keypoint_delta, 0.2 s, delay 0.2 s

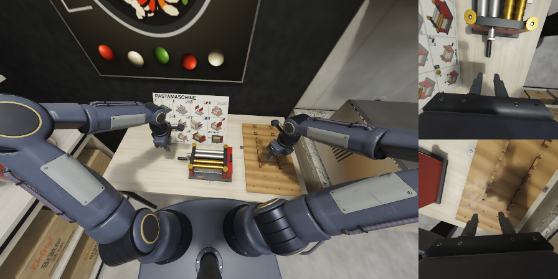R 308 593 320, 0 100 0, 92 0 40, 46. L -202 588 369, 1 100 0, -8 0 -100, 25. Base. Head -3 55. Camera 1595, 0 82 57, 100 0 0

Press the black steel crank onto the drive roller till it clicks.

R500500500 L481497501500499501500500501 B500500500 E500500
